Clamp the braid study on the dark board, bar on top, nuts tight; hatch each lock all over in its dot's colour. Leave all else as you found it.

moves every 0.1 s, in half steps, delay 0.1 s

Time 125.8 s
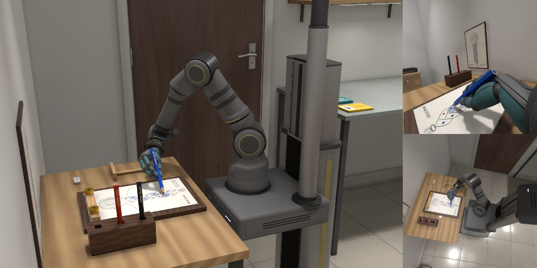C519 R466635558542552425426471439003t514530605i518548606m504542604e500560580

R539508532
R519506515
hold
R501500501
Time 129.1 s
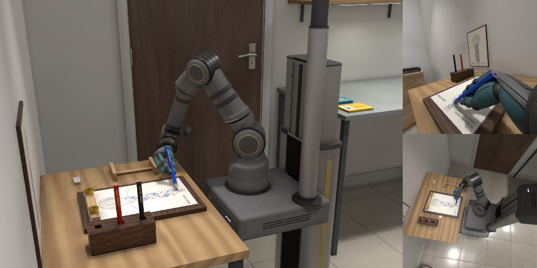C519 R474637565542551425426471439003t514530605i518548606m504542604e501560583

R472500509
R459500519
R456500522
R465500516
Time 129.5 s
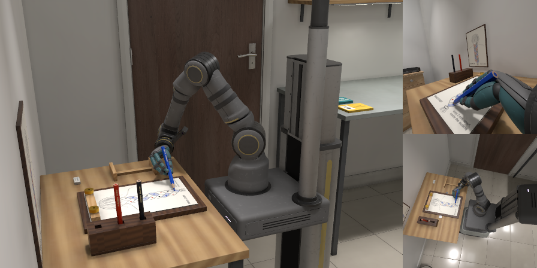C519 R470637567542551425427471439003t514530605i518548606m504542604e499561583

R480500506
R503500494
R525500486
R539500480
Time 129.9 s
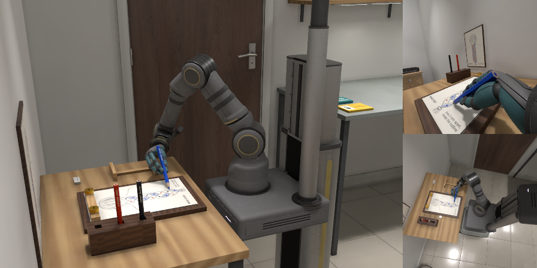C519 R467637568542551425427471439003t514530605i518548606m504542604e497562583

R544500478
R531502480
R514500486
R490502499
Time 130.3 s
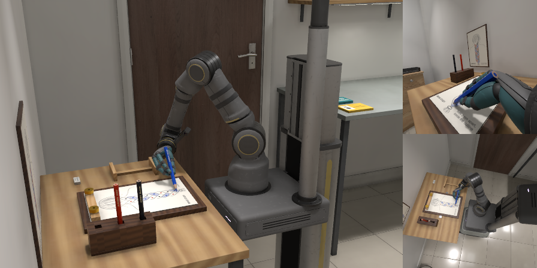C519 R474637564542551425426471439003t514530605i518548606m504542604e501560582

R470500510
R456500519
R454500522
R462494513
